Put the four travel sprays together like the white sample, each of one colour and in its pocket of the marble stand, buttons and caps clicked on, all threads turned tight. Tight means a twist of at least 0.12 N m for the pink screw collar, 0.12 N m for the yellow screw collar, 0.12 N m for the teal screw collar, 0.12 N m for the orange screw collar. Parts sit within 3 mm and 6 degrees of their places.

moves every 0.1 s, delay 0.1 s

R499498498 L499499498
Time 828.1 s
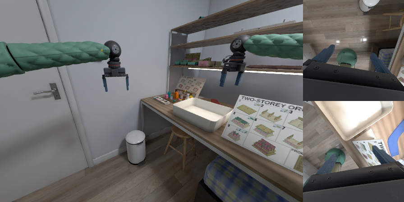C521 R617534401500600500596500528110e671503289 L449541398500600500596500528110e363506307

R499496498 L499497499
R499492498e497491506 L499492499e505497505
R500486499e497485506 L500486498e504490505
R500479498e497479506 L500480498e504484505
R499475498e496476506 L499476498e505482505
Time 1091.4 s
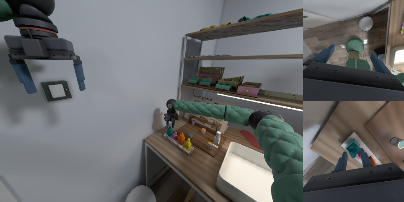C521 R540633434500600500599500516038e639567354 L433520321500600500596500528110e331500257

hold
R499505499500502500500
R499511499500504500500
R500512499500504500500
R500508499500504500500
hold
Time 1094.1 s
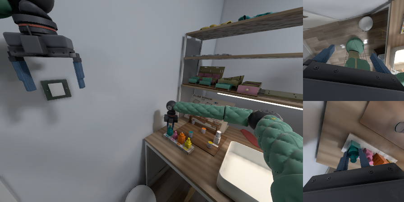C521 R540636434500600500599500484030e638567355 L433519321500600500596500528110e331499257

R499500499500513500500
R499500499
hold
hold
R499500499501510501500
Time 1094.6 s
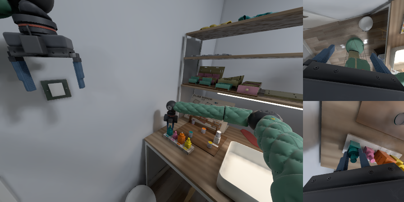C521 R540636434501600500595499469030e638567355 L433519321500600500596500528110e331499257

R499500499501517501500
R499500498500513500500
hold
hold
R499500499500513500500
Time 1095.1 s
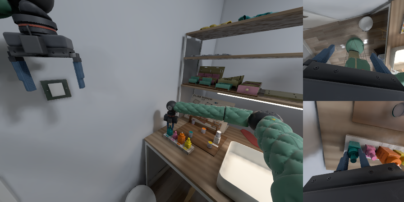C521 R540637434500600500589500455029e638568355 L433519321500600500596500528110e331499257

R499500499500523500500e493500505
R499500499500519500500
hold
hold
hold
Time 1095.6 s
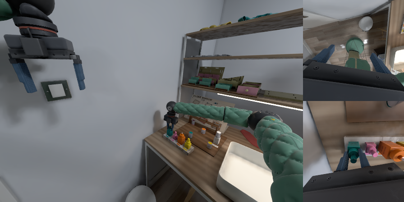C521 R540638434500600500578500438030e638568355 L433520321500600500596500528110e331500257

R499498498500501500510
R499498498500500500500
R499498498500501500500
R499499498500503500500
hold
hold
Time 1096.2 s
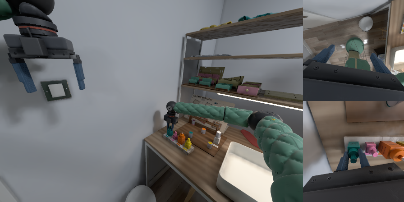C521 R540638434501600500578500437029e638568355 L433520321500600500596500528110e331500257

hold
R499499499
hold
hold
hold
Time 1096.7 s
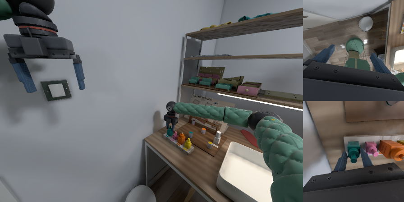C521 R540638434500600500577500436039e638568355 L433520321500600500596500528110e331500257

R507496508
R516493515
R527489513500499500500
R538486506500498500508
R547489497500497500500e522497482
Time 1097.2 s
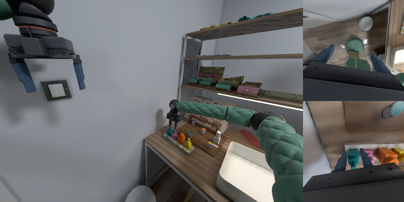C521 R549635439500600500577500437039e640568353 L434520321500600500596500528110e331500257

R554496490500497500500e528497476
R556501488500497500500e529500473
R556504488500497500500e528503472
R550504490500497500500e522500477
R542509490500497500500
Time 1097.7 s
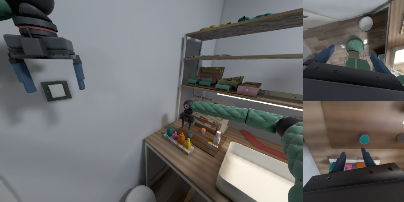C521 R578635435500600500581500441047e656567339 L433520321500600500596500528110e330500257

R524511494
R508513497
R499510499
hold
R499499499
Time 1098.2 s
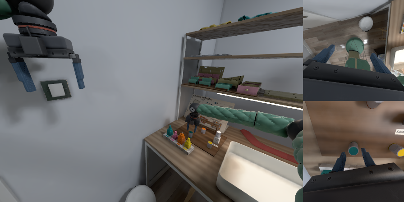C521 R586641433500600500582500443047e662567332 L433519321500600500596500528110e330500257

hold
hold
hold
R499506498
R499514498
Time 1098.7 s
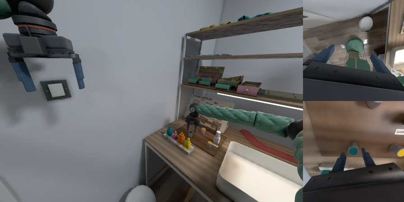C521 R586641433500600500582500443047e662567333 L433519321500600500596500528110e330500257

R499517498
R500514499
R500508499
hold
hold
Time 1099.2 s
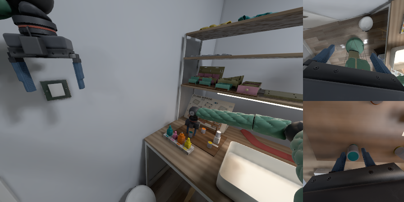C521 R586649433500600500582500443047e661570333 L433519321500600500596500528110e330500257

R499497499500500499479
hold
hold
hold
hold
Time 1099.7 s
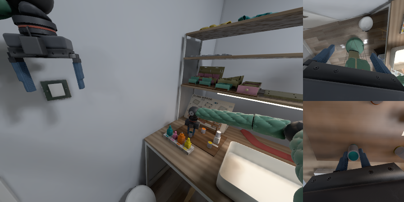C521 R586649433501600500582499443031e661570333 L433519321500600500596500528110e330500257

hold
R497487499501500500494
R492476499502500500500
R480469498503500498500e491492511
R466468497505501496500e486492516
R457465498507501495500e481490522
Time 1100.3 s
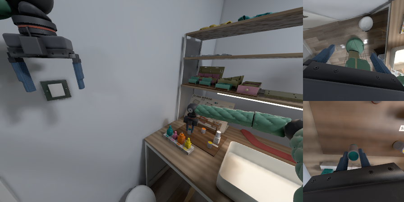C521 R580639433502600503582500443031e660568334 L433520321500600500596500528110e330500257

R455467498507500494500
R454467498507500494500
R453465498508501495500
R453467497508501495500
R453469497508501494500
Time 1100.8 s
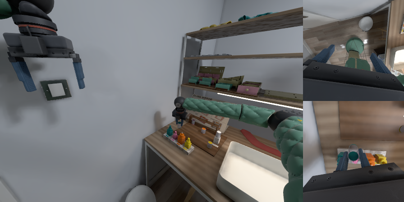C521 R557622432512598517581500441031e651562344 L433519321500600500596500528110e331499257

R455478498507500494500e465491529
R461489498506500495500e468493525
R476502498504500498500
R492513498
R500511499
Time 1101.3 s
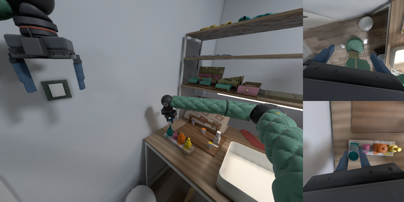C521 R539617432520594526581499441031e639559355 L433520321500600500596500528110e331500257

R501505499
hold
hold
hold
R500505498
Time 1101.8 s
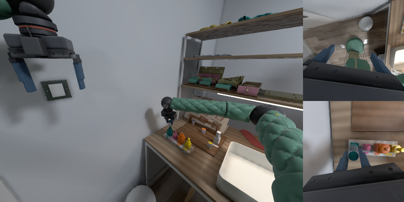C521 R539620432519594526581500441031e638560355 L433520321500600500596500528110e331499257

R500512498501501499500
R500515499
R499514499
R500509499
R500503499
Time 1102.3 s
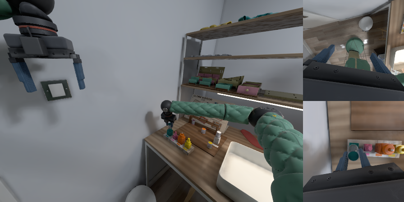C521 R539627431521594527580500440032e638563355 L433520321500600500596500528110e331500257

R500499499
R500499500
R501499501
R501499502500500500490
R501499501499500501500
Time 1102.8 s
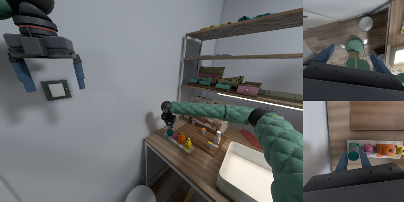C521 R539627432520594527580500440034e638564355 L433520321500600500596500528110e331500257

R501500500497500502500
R501501501493500505500e496501503
R501501501489500509500
R502501501486500511500
R502502500486500510500
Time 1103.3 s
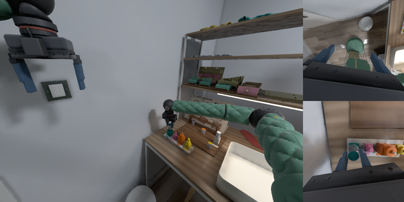C521 R540629433511598515580500440034e639564355 L433520321500600500596500528110e331500257

R500499500492500506500
hold
hold
hold
R500505499498500502500
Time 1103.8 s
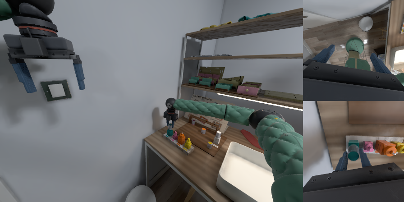C521 R540629433504600505580500440034e639566354 L433520321500600500596500528110e331500257

R500511499496500503500
R500515499497500502500
R499515499
R500515499
R500516499
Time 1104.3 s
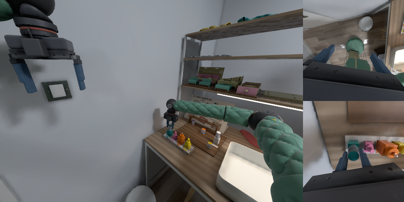C521 R540632435501600501580500440034e639568355 L433520321500600500596500528110e331500258

hold
R500516498500500500500
R500515498
R500510498
R500505498e496500503
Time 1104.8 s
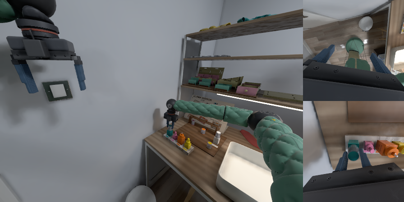C520 R540632435501600501580500440034e638568356 L433520322500600500596500528110e331500259

R499500498
R499495498
hold
R500495498
hold
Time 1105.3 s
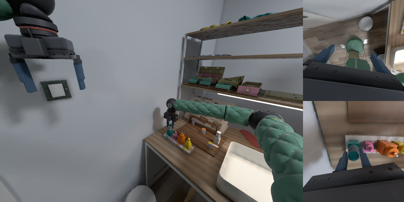C521 R540631434501600500580499440034e639567354 L433520321500600500596500528110e331500257

hold
hold
hold
R499500499
R499502499500500500510
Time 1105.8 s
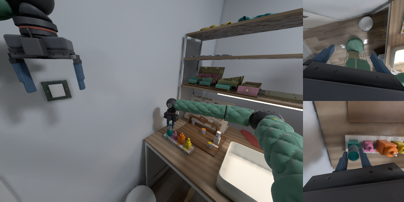C521 R540631434501600501580500440034e639567354 L433520321500600500596500528110e331500257

R499501499500500500509
hold
hold
hold
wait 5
R507496508
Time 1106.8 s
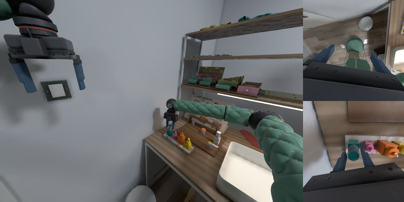C521 R540632434501600500580500440043e639567354 L433520321500600500596500528110e331500257

R516494516
R528489515502505498500
R538487508504511496503e513494490
R550490500506516495500e521495483
R557497493507519493500e526497478
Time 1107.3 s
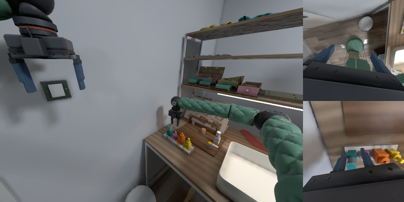C521 R554628440504600504574499432044e643566351 L434520321500600500596500528110e331500257

R558503488507521491500e524500478
R558505485507522490500e523501478
R556504480506522490500
R553504473505522490500
R550504464504522489500
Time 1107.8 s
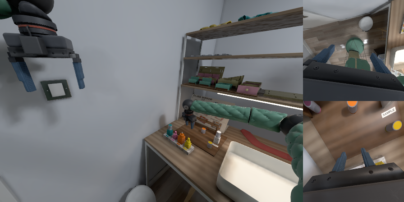C521 R585630432523597511542500409046e658564337 L433519321500600500596500528110e330500257

R546504458503522489500
R541504455502521489500e516499479
R539504453501522489500
R533505457500519490500
R528509461499516491500
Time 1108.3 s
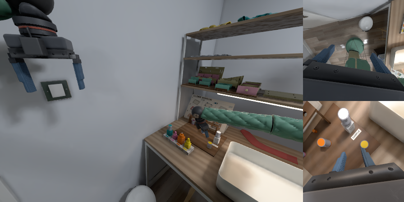C521 R608633411544590501503500400046e670565322 L433520321500600500596500528110e330500257

R516512477499510495500
R505515491
R499510499
R499503500
hold
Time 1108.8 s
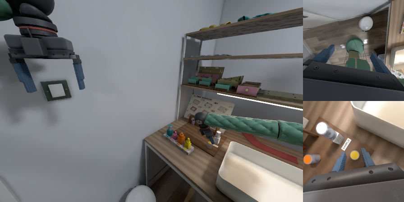C521 R614640403550587495491499400046e673567316 L433520322500600500596500528110e330500257

hold
hold
hold
R498506498
R498514498
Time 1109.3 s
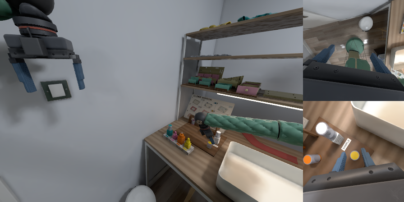C521 R614640403550587495491499400046e673567317 L433520321500600500596500528110e330500258

R499517498
R499514499
R499507499
hold
hold
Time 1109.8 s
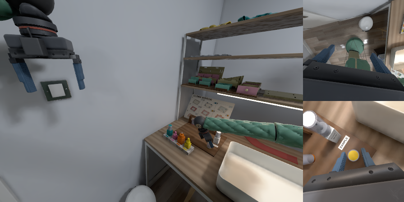C521 R614647402550587495491499400046e672568318 L433520321500600500596500528110e330500257

R500498498501500500479
hold
hold
hold
hold
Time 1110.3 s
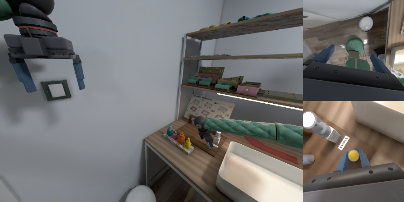C521 R614647402550587496491500400030e673568317 L433520321500600500596500528110e330500258

hold
hold
R499498499500500499493
R499498499500500499504
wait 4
R499487499500499500500
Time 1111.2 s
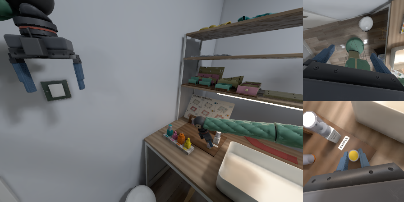C521 R614647402550586495491500400030e673569318 L433520321500600500596500528110e330500258

R496474499501498500500
R484462497502492498500e497490506
R470459495504485496500e494492509
R457461494506479494500e492494514
R451469493507476494500e488496518
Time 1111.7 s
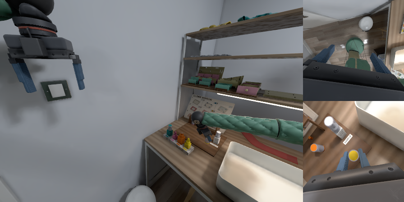C521 R605632401553584507507504400030e673566318 L433520321500600500596500528110e330500257

R445473494509474494500e487497520
R444476493510474495500e486497521
R445478493510474496500
R451482493509477498500
R465493495506484499500
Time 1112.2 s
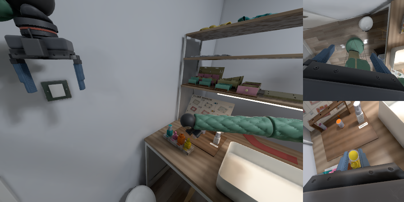C521 R577620398548575545552517416030e667564326 L433520321500600500596500528110e330500258

R480503497504491499500
R493505499
R498503499
hold
hold
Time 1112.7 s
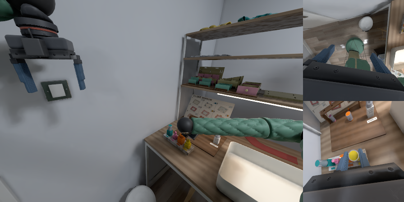C521 R570621397543572554561521424030e665565329 L433520322500600500596500528110e330500258

hold
R499505498500500501500
R499512498
R499516499
R499515499e496501506
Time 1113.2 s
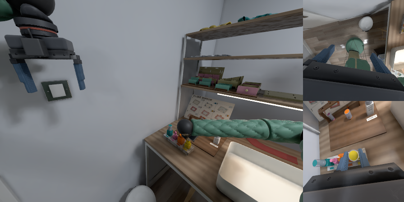C521 R570624397542573554561521424030e665566329 L433520322500600500596500528110e330500258

R499510499e497499505
R499502499e497501504
R499499499
R500499500500500500490
R500499502
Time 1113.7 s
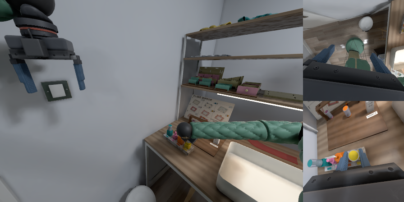C521 R569629397542573554561521424032e664566330 L433520321500600500596500528110e330500258

R500499502
R499500501498499500500
R499501501496499500500
R499502502492499501500
R500502503488499502500
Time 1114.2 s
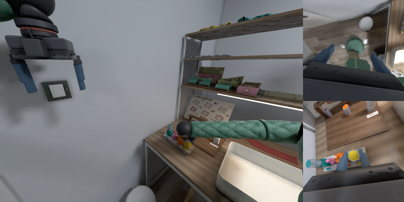C521 R569629399542575551562518423032e664566330 L433520322500600500596500528110e330500258

R500503503486499502500
R500504502486499502500
R499505501491499502500
hold
hold
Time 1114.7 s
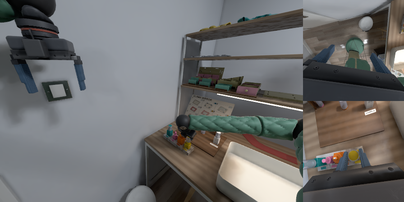C521 R570629401541584536563503422032e663565333 L433520322500600500596500528110e331500258

hold
R500500499
R500496498500500502500
R500493497504500501500
R499492495509500500500
R499493494511501499500
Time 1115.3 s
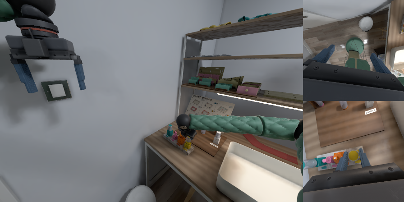C521 R570629400539584537563505422032e663565331 L433520322500600500596500528110e331500258

R499494494510501499500
R499496497506500499500
hold
hold
hold
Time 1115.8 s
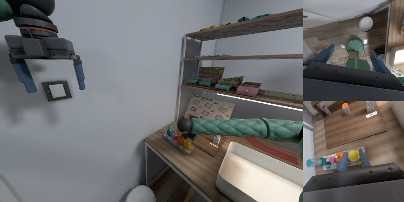C521 R570627398541578548562515423032e665566330 L433520322500600500596500528110e330500258

hold
hold
hold
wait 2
R500498497505501499500e497498504
R500497496509501499500
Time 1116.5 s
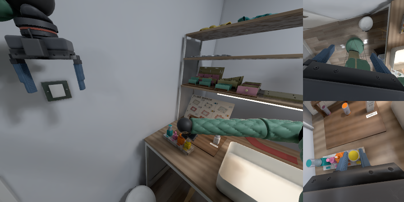C521 R570627398541577548562515423032e665566330 L433520321500600500596500528110e330500258

R500500497507501500500
R500504497
R500504498
R499502499
R499500501
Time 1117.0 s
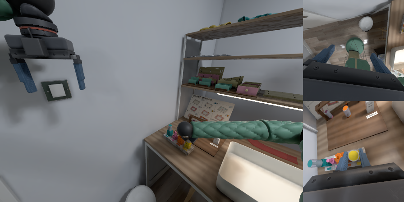C521 R570628398542573554561521424032e665566329 L433520322500600500596500528110e330500258

R499499501
R500499501
R500499501
R500499501499500500500
R499500501497499500500
